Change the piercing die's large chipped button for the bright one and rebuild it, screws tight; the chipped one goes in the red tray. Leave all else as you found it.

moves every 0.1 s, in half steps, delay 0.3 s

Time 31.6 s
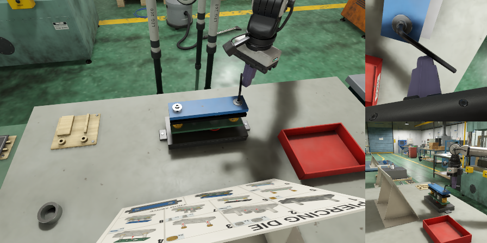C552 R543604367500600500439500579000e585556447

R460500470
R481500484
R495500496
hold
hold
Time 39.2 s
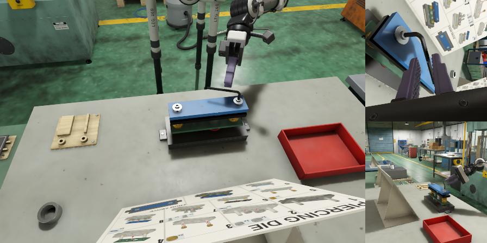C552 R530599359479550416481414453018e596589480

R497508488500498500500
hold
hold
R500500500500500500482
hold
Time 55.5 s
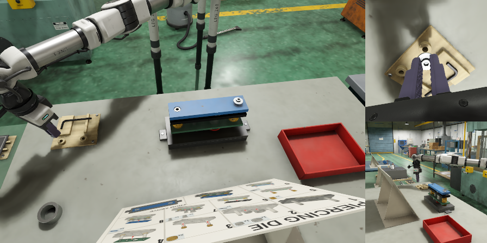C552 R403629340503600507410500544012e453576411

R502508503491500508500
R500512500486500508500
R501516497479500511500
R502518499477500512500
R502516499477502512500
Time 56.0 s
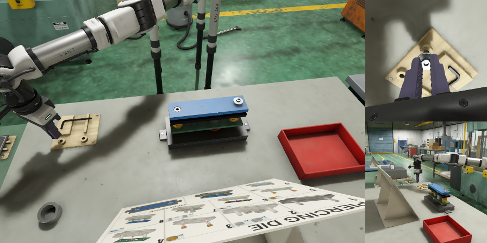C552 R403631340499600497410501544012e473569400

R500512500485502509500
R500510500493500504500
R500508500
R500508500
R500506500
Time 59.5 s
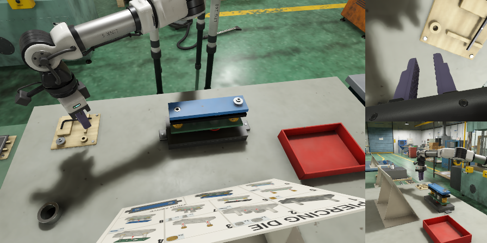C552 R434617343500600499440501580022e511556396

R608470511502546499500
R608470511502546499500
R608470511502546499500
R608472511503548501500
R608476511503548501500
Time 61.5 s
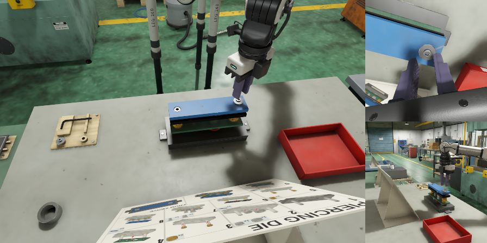C552 R539602354499600500581501559022e579558434

R498514501502500499500
R497526502
R497530502
R498524501500500500486
R500514500
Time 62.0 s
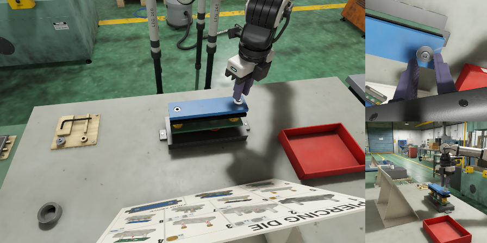C552 R539606354500600500581500559022e579559434

hold
hold
hold
hold
R500500500500496500495
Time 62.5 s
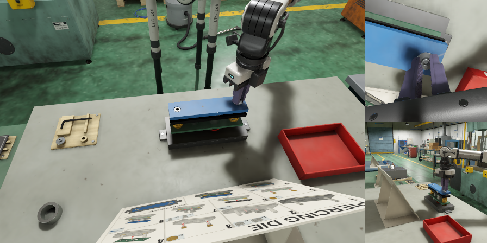C552 R539608354500600500581500559012e579561434

R500500500500470500504
R500500500499440498500
R500500500499414498500
R500500500500398500500
R500500500500390500500
R500500500499388498500
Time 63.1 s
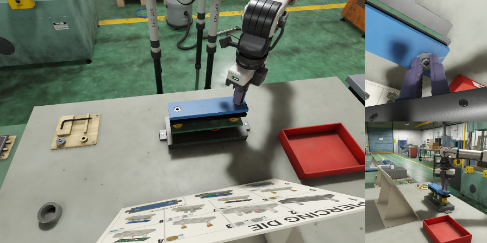C552 R539608354501600500552500585012e579559435

R500500500499386498500
R500500500498386501500
R500500500498388501500
R500500500499388498500e497486502
R500500500499388498500e497494499
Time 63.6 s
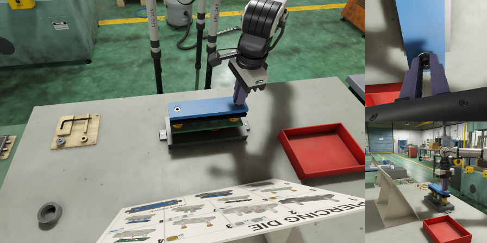C552 R539608354500600500454500589012e578553436

R500500500499388498500
R500500500500388500500e500500500
R500500500500388500500e503506501
R500500500499386498500
R500500500499386498500e499498498
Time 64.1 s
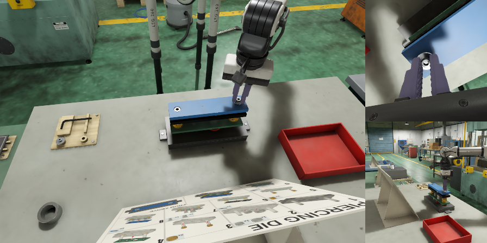C552 R539608354500600500400500496012e577551436

R500500500499388498500e503506501
R500500500500388500500
R500500500500388500500e501506497
R500498500499388498500
R502496499499388498500e497494499
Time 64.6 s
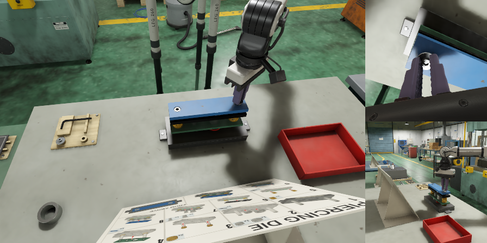C552 R539608354500600500444500417012e577550436

R500494500499390498500e501506497
R500492500500402500500
R500496500500422500500
R500496500500456500500
R500498500500484500500
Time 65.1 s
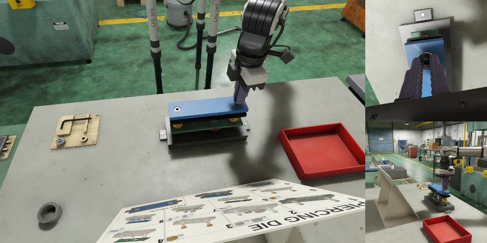C552 R539607354500600500538500408012e577551436

hold
hold
R494476499500502500500
R483456499500504500500
R447460495500510500500e478486480
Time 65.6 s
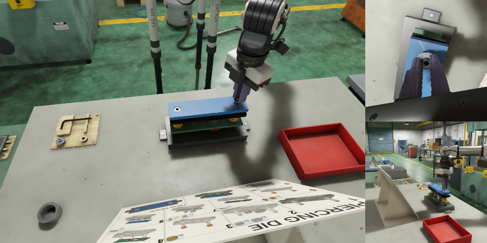C552 R539607354500600500556500417012e577549436

R412480491500514500500e470496462
R391494487500518500500
R388498490500518500500
R388500490500520500500
R388500490500520500500
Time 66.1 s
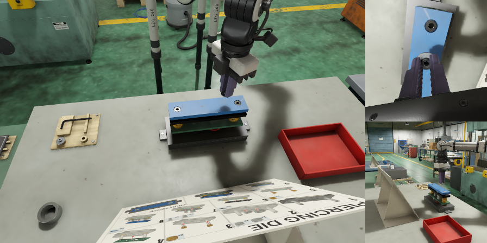C552 R522600352500600500548500412012e570546429

R388502490500518500500
R389506489498518501500
R389512489498518501500
R389516489500518500500
R389524489500518500500
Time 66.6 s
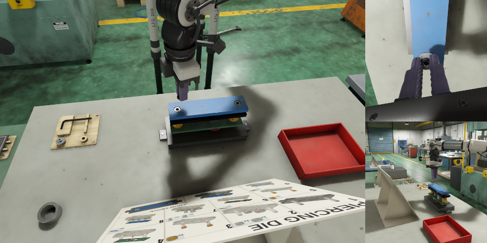C552 R493600350501600500531500405012e554546415

R392530489498520501500
R392532489498518501500
R393532491500518500500
R393534491500518500500e413534467
R394534488498518501500
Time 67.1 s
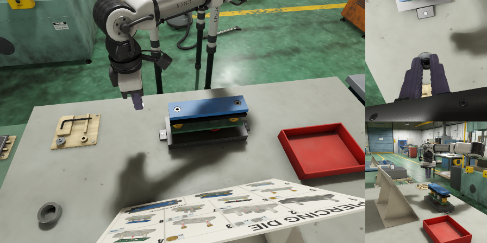C552 R464607347501600500515500401012e534550403

R394534488498518501500
R395534490498518501500
R396536492500518500500
R402536490498516501500
R432542493498512501500
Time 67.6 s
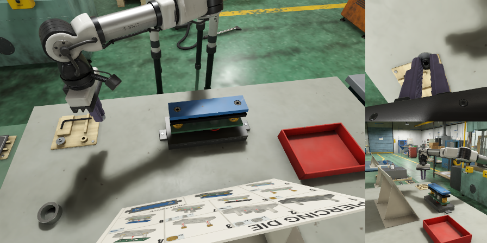C552 R435616344500600500498500400012e509559396

R465542496
R489528497
hold
hold
hold
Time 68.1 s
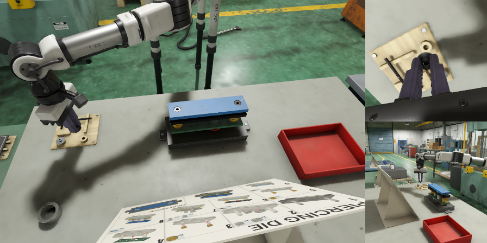C552 R420626342500600500489500401012e493566395

R502510499501500506500
R502520499501500513500
R503526501503500520500
R501526502502502522500
R501526502504502521500
R501524502503500517500
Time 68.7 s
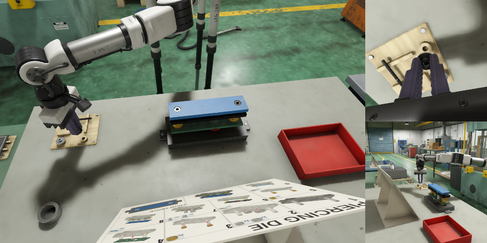C552 R420628342494600500489500401012e498568394

R500518500502500511500
R500510500500500504500
R500506500
R500508500
R502506499
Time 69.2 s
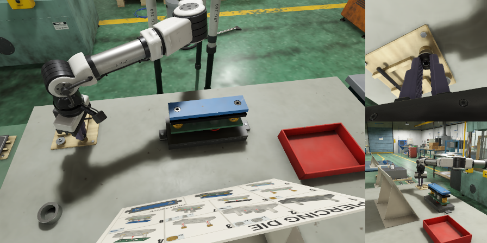C552 R420634342479598503489500401012e506573393

R504502500
R504500500
R504500500
R503500501499500494500
R500502500499500487500
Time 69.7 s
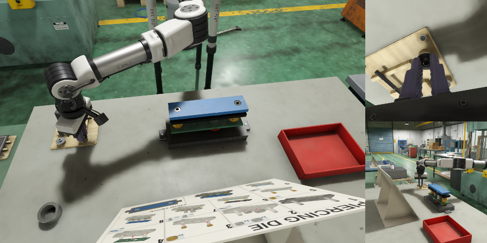C552 R421635342479598503489500401012e506574393

R500502500497500480500
R497504499496500479500
R497504499496500479500
R496506500498500482500
R498504501498500489500
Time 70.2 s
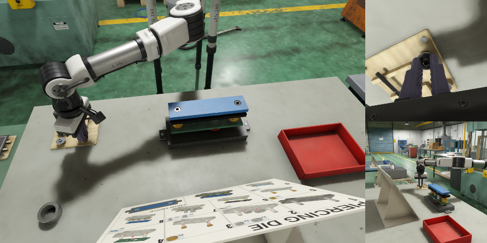C552 R421636342492600501489500401012e500572394

R500502500
hold
hold
R498502501
hold
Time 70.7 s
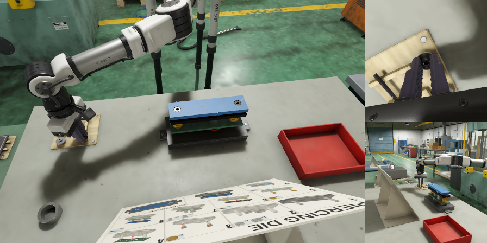C552 R420637342500600500489500401012e494571394

R498502501500500500510
hold
hold
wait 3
R500498500
R502478499
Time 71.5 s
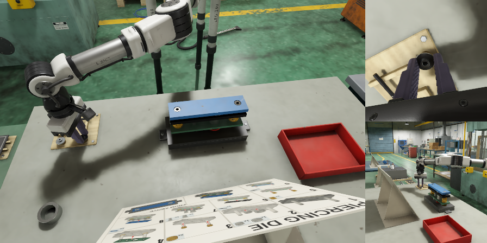C552 R420637343500600500489500401022e494571394

R507456500500504500540
R527454502500522500540
R549466503502542499538
R561474504502552499500
R563476506503554501500
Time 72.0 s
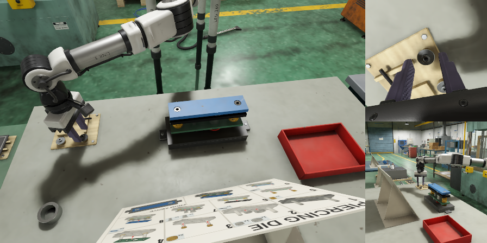C552 R422630343500600500482500402050e497567394

R563478506501554502500
R561476504500554500500
R563476506502554499500
R563476506502554499500
R563478506502552499500
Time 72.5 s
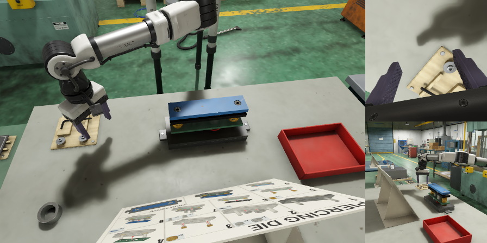C552 R439624344500600500438500422074e514563395

R561478504502552499500
R561478504503554501500
R563478506501554502500
R563476506500554500500
R563476506500554500500
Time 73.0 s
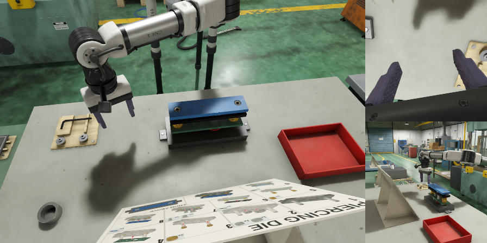C552 R456618346500600500408500461074e529560398

R561478504502554499500
R564478505502554499500
R563478506502554499500
R563478506500552500500
R561478504500552500500
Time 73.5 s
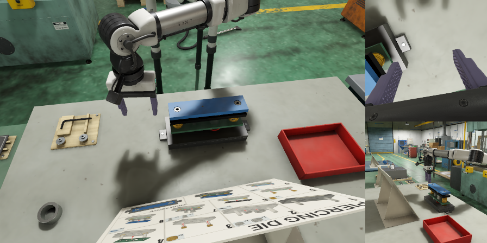C552 R472611347500600500401500510074e543559404

R561478504503554501500e541508521
R561480504503554501500
R564480505502554499500
R563480506500554500500
R563480506500554500500
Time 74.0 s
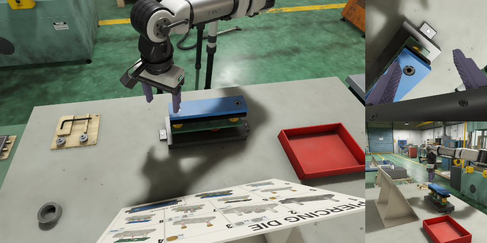C552 R489605349500600500417500556074e554559410

R561480504500554500500
R561480504502554499500
R563480506502554499500
R560482505500552500500e527478533
R550484504500542500500e523478530
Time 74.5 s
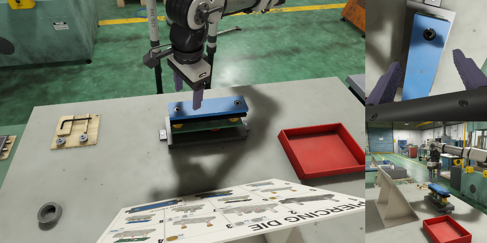C552 R506600350500600500455500589074e564560417

R537486503500532500500e513486518
R520494502
R507500500502506499500
hold
R500500500500500500500
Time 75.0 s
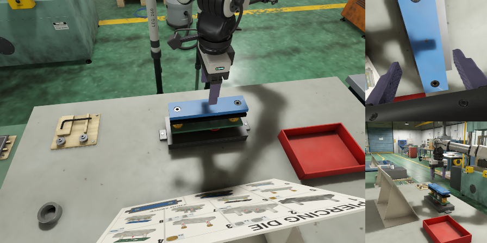C552 R517596351500600499487501599074e569556423

R500500500
R500504500
R498524501
R499546503500498500500
R499562503
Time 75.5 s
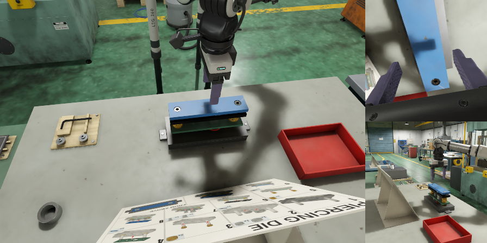C552 R517597351500600500487500599074e569557423

R498566501
R498556501
R500536500
R500516500
R500504500
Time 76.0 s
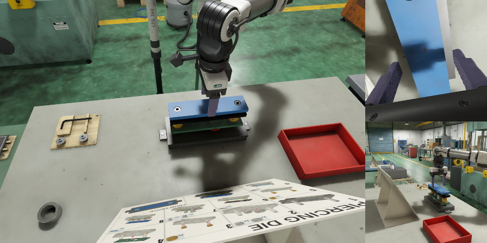C552 R517611352500600500486500599074e571563423

hold
R500500500500500500460
R500500500500500500460
R500500500500500500460
hold
R500500500500500500460
R500500500500500500460
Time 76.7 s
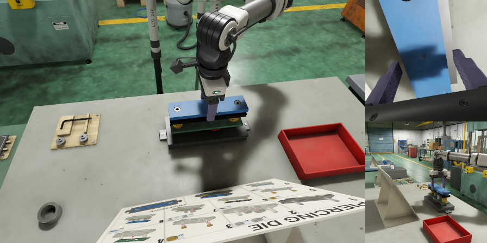C552 R517613352500600500486500599066e571564423

R500500500500500500490
R500500500500500500490
R500500500500500500490
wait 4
R500480500
R501462497
R503444486498500501500
R507440470
R514464442
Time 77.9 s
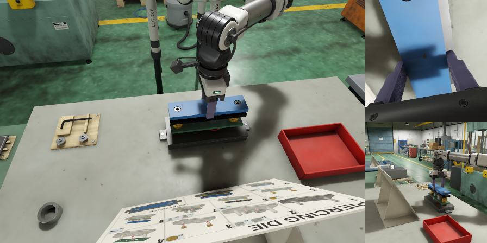C552 R517612351500600500486500599056e571563423

R518494418
R519528417
R517550428499500498500
R514568442
R511578453
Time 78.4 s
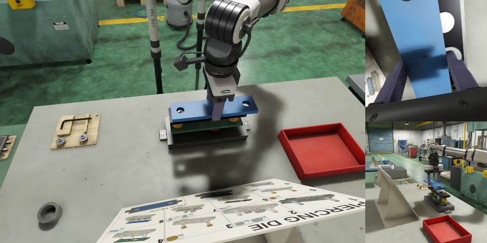C552 R520606338499600500487500599056e562562415

R510582463
R508580471
R504570483
R500558493
R501538497
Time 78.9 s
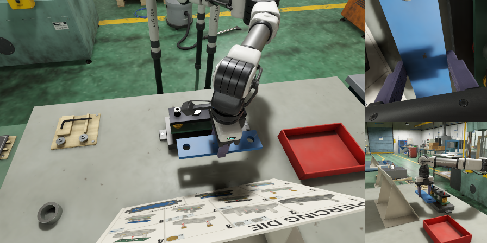C552 R524627324500600500486500599056e556573408

R500522500500502500500
R498512501
R499510503
hold
R501498502
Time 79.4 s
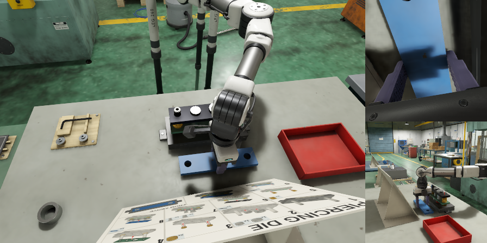C552 R524640322500600500487500599056e555579407

hold
hold
R500492500
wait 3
R500500500500500500518
hold
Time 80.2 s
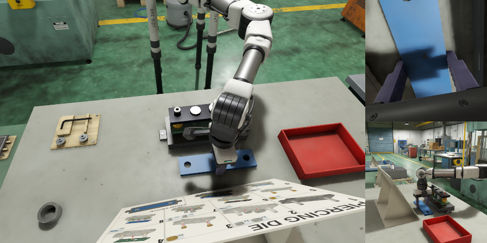C552 R524641322500600500487500599056e555580407

hold
hold
hold
hold
R501494502
R501476502
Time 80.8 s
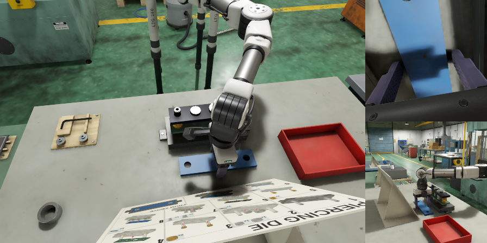C552 R524641322500600500487500599074e555580407

R499452506
R495428515
R495414526
R493406535
R491408543
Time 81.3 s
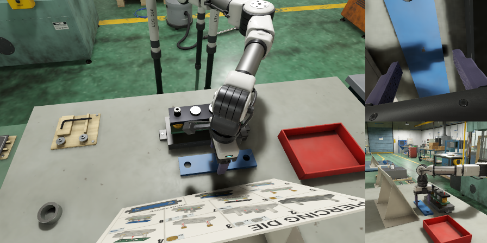C552 R523632323500600500487500599074e556575408

R489414554
R486426565
R483440579
R482456582
R487474569
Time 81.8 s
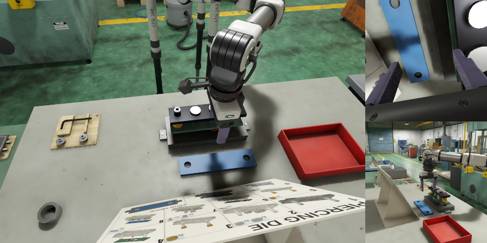C552 R521609336500600499487501599074e563562416

R490486549
R495496522
R497500507
hold
hold
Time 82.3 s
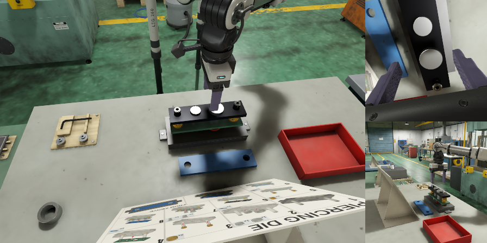C552 R518602351500600499488501599074e570558424

R500522500500498500500
R500548500
R502566499
R502568499
R500556500
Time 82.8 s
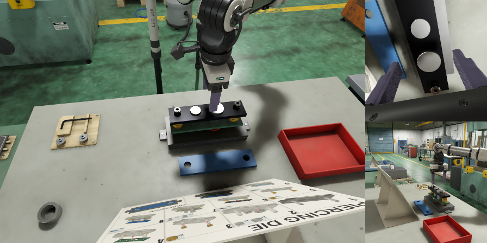C552 R518607352500600500487500599074e571560424

R500536500
R498516501
hold
hold
R500500500501500502460
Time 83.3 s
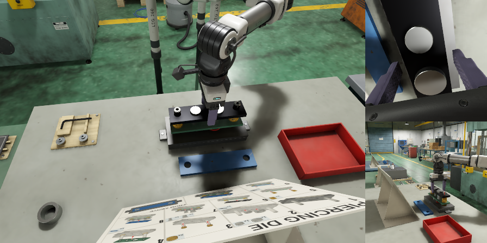C552 R518619351500600500486500599074e572566423

R500500500501500502460
R502500499500500500460
hold
R500500500
R500500500500500500460
R500500500500500500490
